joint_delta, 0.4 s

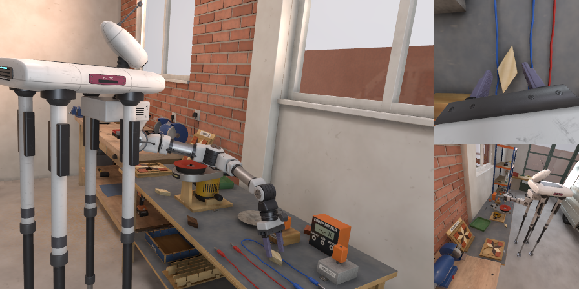R joints 33 81 97 73 101 61 -15, 441 -651 33, -4 -35 -93, -100 7 1, 64. Torso joints 683. Base. Camera -590 -1231 646, 73 65 -19, 68 -73 9

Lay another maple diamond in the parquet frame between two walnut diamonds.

R500500500500500500500464 B500500500
